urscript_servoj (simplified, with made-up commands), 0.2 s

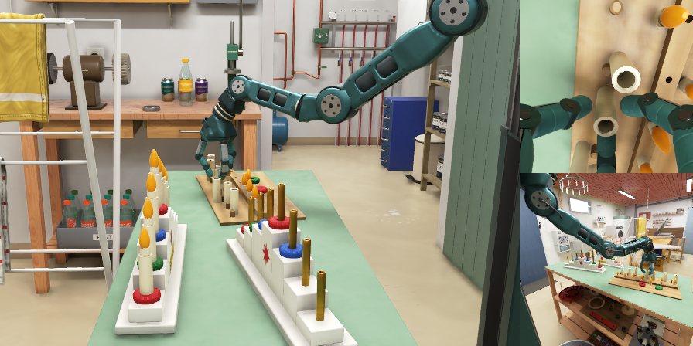R joints 22 44 57 14 -65 158, 639 -199 65, -1 0 -100, -100 3 1, 30, tips 0 -24 152, 21 12 152, -20 12 152. Torso joints 681. Base. Camera 343 1350 479, 11 -96 -25, -99 -12 1
servoj([0.3810, 0.7761, 1.0020, 0.2454, -1.1277, 2.7557])
rq_move(202)
set_thumb([0.000, -0.024, 0.152])
set_index([0.021, 0.012, 0.152])
set_middle([-0.020, 0.012, 0.152])
set_torso([0.681])
set_base([0.000, 0.000, 0.0000])

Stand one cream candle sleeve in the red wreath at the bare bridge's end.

rq_move(216)
set_thumb([0.000, -0.020, 0.152])
set_index([0.016, 0.010, 0.152])
set_middle([-0.016, 0.010, 0.152])
set_base([0.000, 0.000, 0.0004])
